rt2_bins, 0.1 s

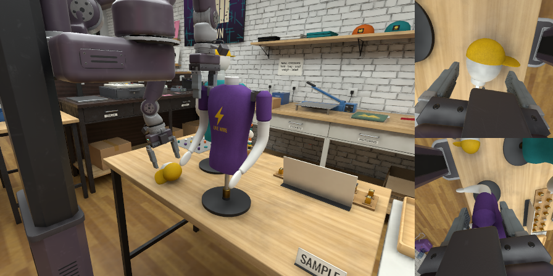R 309 -102 362, -1 -1 -100, 100 6 -1, 60. L 265 74 81, 15 -20 -97, -98 9 -17, 92. Base. Camera -197 -635 441, 67 68 -30, 72 -70 2

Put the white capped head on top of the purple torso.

0 128 128 135 128 128 128 91 129 125 119 128 128 128 5 128 128 128
